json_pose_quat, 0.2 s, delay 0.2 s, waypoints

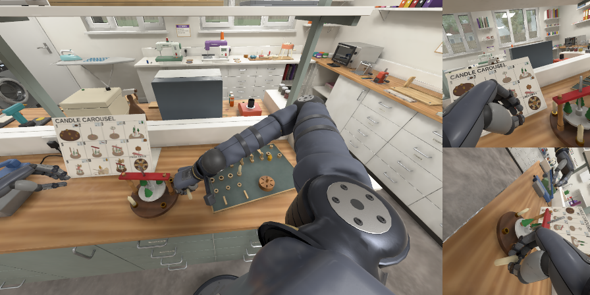R 431 -165 120, 20 -14 -97, 59 81 0, 3, tips 15 37 124, 24 59 125, 7 50 125, -10 42 57, -22 41 51. L 685 152 211, -9 -62 -78, -69 60 -40, 5, tips 15 -37 125, 21 -57 126, 4 -57 126, -12 -57 122, -28 -60 109. Base. Head -41 43. Camera 113 -55 636, 55 -48 -68, -66 -75 0
{"right": {"position": [0.431, -0.165, 0.120], "rotation": [0.116, 0.306, 0.944, -0.036], "gripper": 0.003, "thumb": [0.015, 0.037, 0.124], "index": [0.024, 0.059, 0.125], "middle": [0.007, 0.050, 0.125], "ring": [-0.010, 0.042, 0.057], "little": [-0.022, 0.041, 0.051]}, "left": {"position": [0.685, 0.152, 0.211], "rotation": [0.164, 0.336, -0.880, 0.291], "gripper": 0.005, "thumb": [0.015, -0.037, 0.125], "index": [0.021, -0.057, 0.126], "middle": [0.004, -0.057, 0.126], "ring": [-0.012, -0.057, 0.122], "little": [-0.028, -0.060, 0.109]}, "base": [0.000, 0.000, 0.000], "head": [-0.723, 0.750]}

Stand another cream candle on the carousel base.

{"right": {"position": [0.451, -0.074, 0.123], "rotation": [0.109, 0.277, 0.955, -0.024], "gripper": 0.000, "thumb": [0.016, 0.044, 0.122], "index": [0.023, 0.053, 0.123], "ring": [-0.011, 0.042, 0.058]}, "left": {"position": [0.685, 0.153, 0.212], "thumb": [0.015, -0.036, 0.125], "little": [-0.028, -0.059, 0.109]}, "base": [0.000, 0.000, -0.001], "head": [-0.721, 0.751]}
